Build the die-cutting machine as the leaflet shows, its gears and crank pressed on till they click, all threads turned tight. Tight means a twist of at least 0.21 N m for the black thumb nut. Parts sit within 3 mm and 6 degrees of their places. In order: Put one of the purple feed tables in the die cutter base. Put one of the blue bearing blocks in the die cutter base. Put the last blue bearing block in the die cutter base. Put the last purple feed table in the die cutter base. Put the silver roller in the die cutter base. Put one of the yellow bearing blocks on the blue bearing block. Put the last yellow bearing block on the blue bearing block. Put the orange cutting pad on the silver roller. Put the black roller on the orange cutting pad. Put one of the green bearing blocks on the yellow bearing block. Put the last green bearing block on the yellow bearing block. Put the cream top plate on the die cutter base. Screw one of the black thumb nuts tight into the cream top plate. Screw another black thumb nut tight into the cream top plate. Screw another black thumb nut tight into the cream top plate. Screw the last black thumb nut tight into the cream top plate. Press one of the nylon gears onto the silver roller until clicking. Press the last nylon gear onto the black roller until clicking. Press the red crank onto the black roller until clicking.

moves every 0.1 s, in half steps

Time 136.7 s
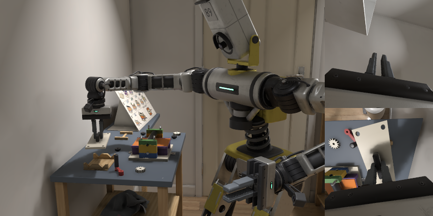C512 R434599567499600500400499491013e471551628 L533586420415500447500400500013e639545440

R608478472500484497500
R608478472501482498500
R608478472500482500500
R605478473498484499500
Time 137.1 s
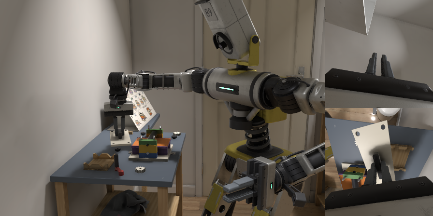C512 R456594561499600500402499479013e472551631 L533586420415500447500400500013e639545440

R601480474500484497500e495490493
R583484478500488497500
R560488484498492499500
R533494491498494499500
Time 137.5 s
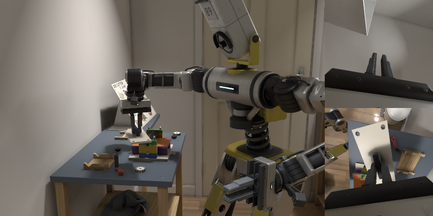C512 R472591557500600499404499471013e471549629 L533586420415500447500400500013e638545440

R511496496
R501498498501500498500
hold
hold
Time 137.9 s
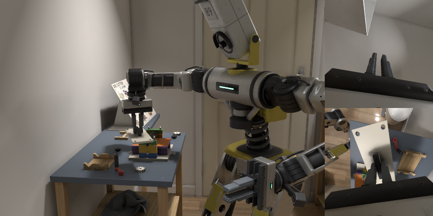C512 R472591557500600500404500471013e471549628 L533586420415500447500400500013e638545440

B500500499
B500500491
B500500477
L499500502 B500500460
